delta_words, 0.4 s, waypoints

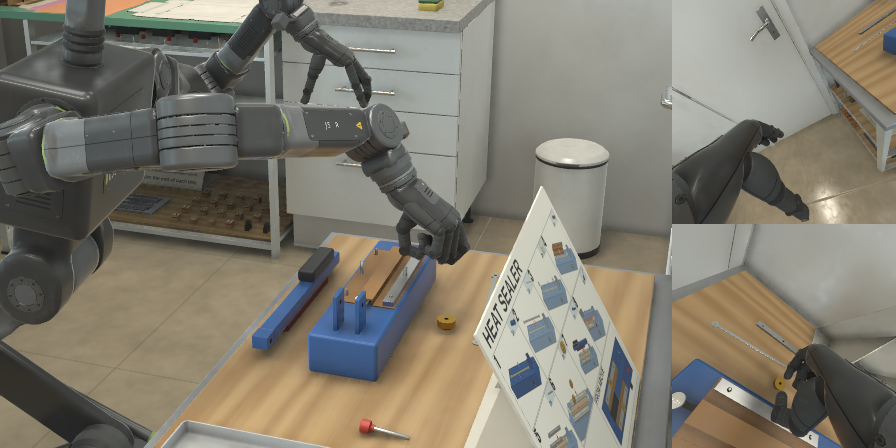R 134 653 1397, -8 100 4, 94 8 -32, 10, tips 17 29 107, 18 65 108, 6 43 74, -10 40 66, -21 39 59. L -8 559 1965, 0 100 0, -98 0 17, 96, tips 15 12 123, 21 -106 124, 4 -106 125, -13 -107 122, -28 -104 102. Base. Camera 753, 0 39 92, 100 1 0

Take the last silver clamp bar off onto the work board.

R left 33 down 1 away 7 tipleft 3 open 1t500499500i500500501m500500500r500500501l500500501 L right 0 B500500500
